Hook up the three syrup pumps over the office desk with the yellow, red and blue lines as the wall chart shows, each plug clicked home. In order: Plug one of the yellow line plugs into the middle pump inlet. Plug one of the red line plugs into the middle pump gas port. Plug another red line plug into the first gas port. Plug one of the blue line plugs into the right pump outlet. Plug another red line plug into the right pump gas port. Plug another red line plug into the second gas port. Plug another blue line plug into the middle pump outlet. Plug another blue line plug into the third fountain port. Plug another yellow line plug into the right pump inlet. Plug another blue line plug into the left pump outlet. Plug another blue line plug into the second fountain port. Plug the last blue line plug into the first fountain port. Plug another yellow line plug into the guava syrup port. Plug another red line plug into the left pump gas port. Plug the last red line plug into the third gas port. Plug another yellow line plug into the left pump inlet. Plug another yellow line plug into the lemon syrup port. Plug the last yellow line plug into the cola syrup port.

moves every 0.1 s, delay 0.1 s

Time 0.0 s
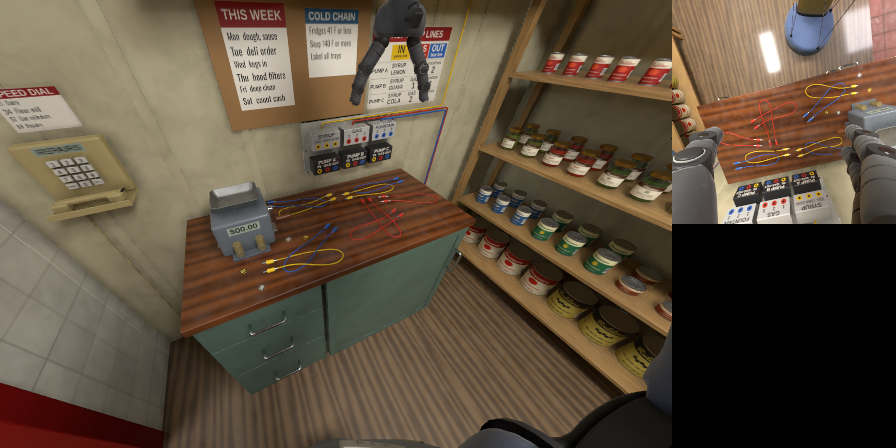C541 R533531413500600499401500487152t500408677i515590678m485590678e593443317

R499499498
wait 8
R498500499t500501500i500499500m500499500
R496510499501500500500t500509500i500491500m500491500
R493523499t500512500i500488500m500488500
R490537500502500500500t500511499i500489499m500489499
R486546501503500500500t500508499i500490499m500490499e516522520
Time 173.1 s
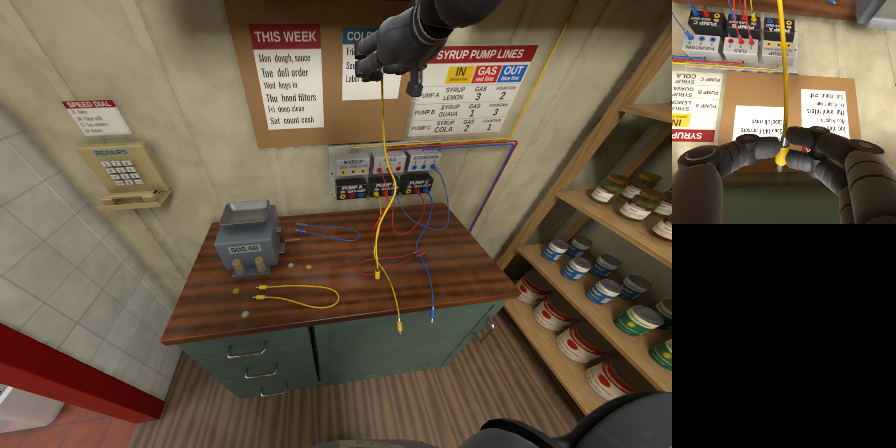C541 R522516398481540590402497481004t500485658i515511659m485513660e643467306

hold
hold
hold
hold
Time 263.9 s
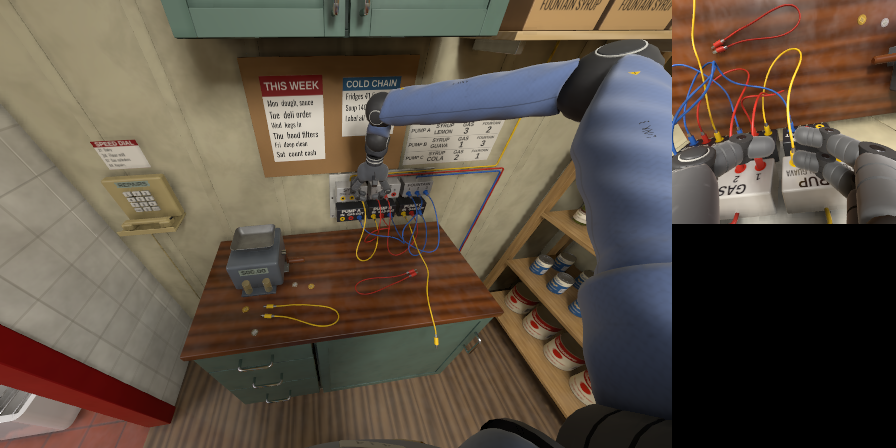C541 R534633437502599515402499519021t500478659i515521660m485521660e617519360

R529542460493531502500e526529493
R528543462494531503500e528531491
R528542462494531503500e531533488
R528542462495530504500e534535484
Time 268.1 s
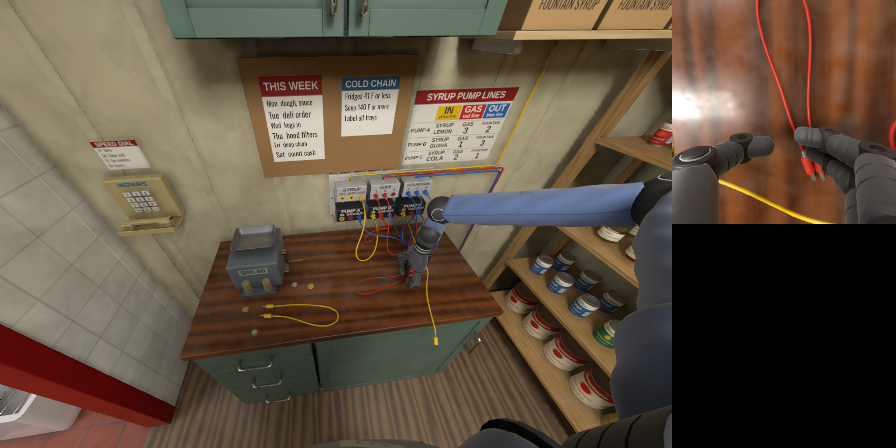C541 R572699391490599500497500600030t500478659i515521660m485540678e657561334

R498502496
R499502497
R499503498
R499503499
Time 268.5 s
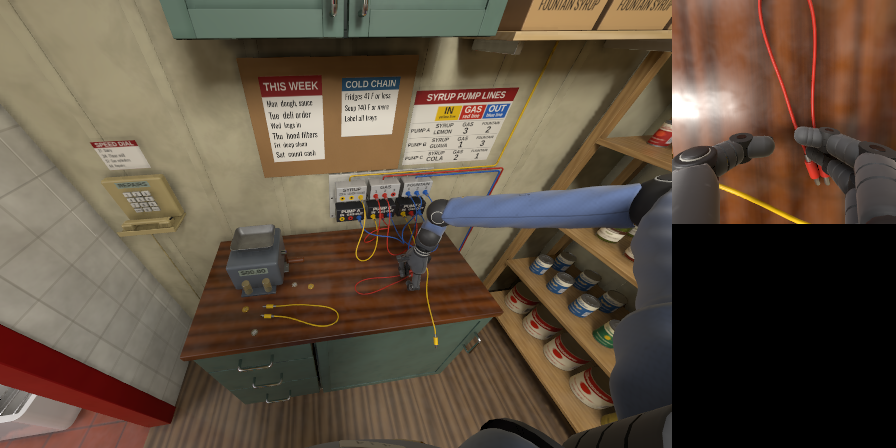C541 R572701390490599500497500600030t500478659i515521660m485540678e657562335

R499502499
R499502499
R499502499
R499502499
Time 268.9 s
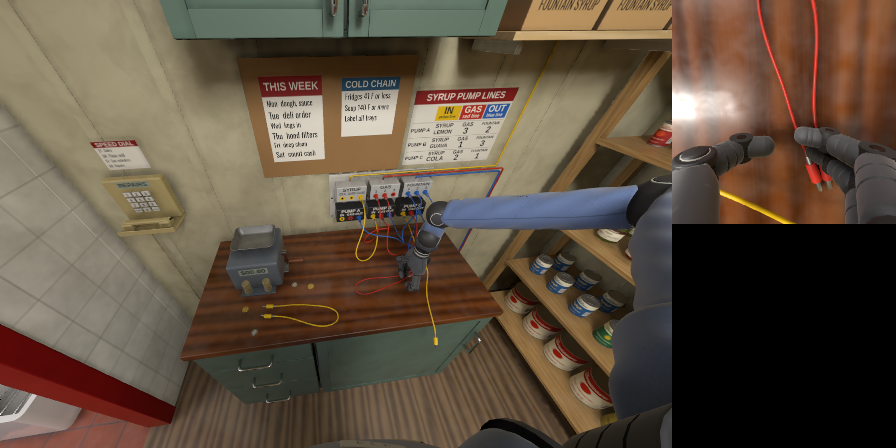C541 R572703390490599500497500600030t500478659i515521660m485540678e656562335

R499503499
R499498499m500501501
Rm500502502
hold
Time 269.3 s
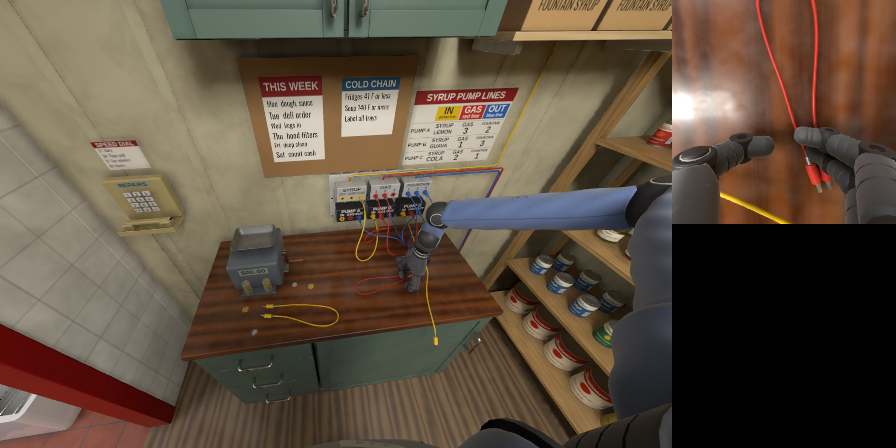C541 R572703390490599500497500600031t500478659i515521660m485541678e656563335

Rm500499500
hold
hold
Rm500499499
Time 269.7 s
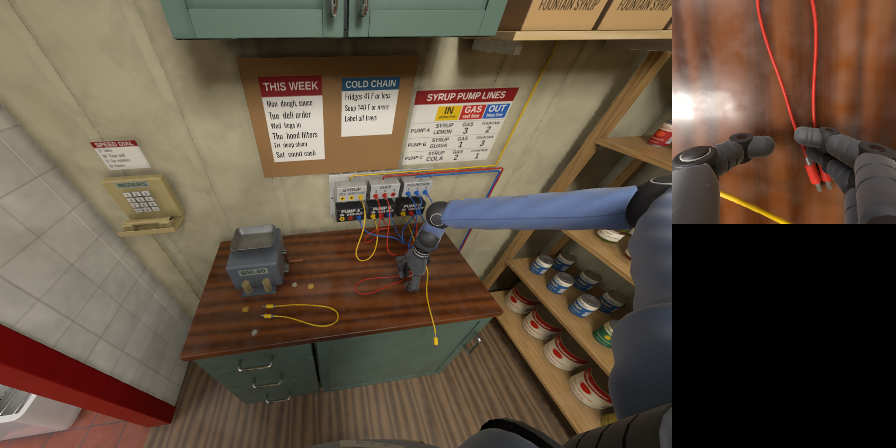C541 R572703390490599500497500600030t500478659i515521660m485541678e656563335

R500499496m500498499
R501499489
R502499482
R503500478m500501500
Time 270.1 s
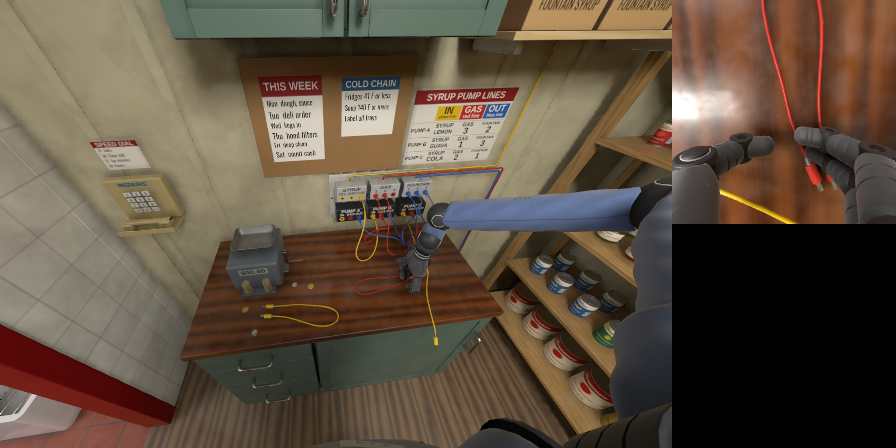C541 R572703386490600500497500600030t500478659i515521660m485540677e658563332

R503500477m500502501
R504501478m500502502
R503501481e509499490
R501501488m500496502
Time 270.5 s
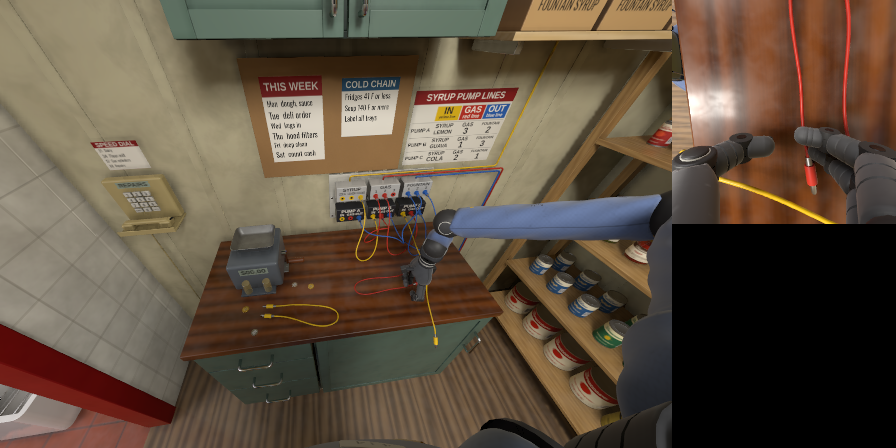C541 R574703378490599501497499600033t500478659i515521660m485546679e663563328

R500502495m500490500
Rm500484499
Rm500480497
Rm500480496
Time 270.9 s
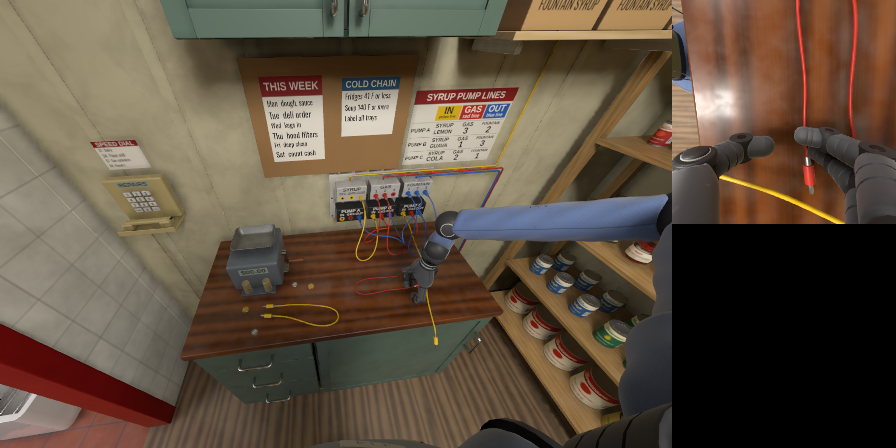C541 R574702377490600501496498600030t500478659i515521660m485541679e663563328

Rm500486496
Rm500499498
Rm500515501
Rm500521504
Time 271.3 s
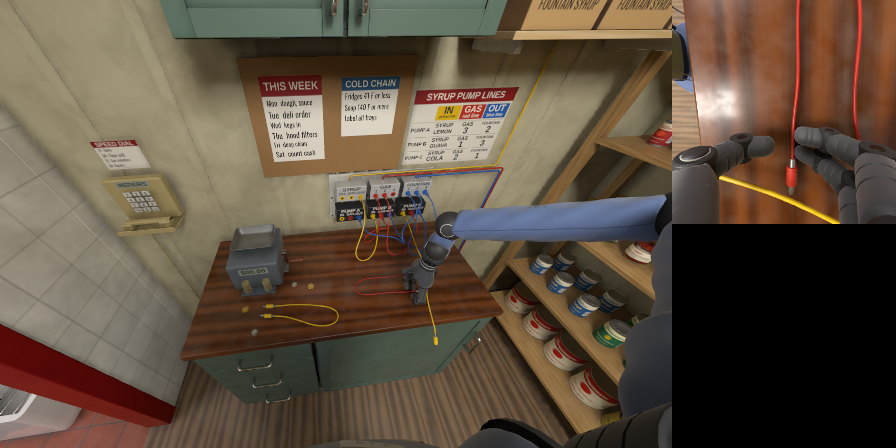C541 R574703377490599500497500600024t500478659i515521660m485528675e663563328

Rm500521503
Rm500507494
R500500502500499499500m500495483
R501498504500498498500
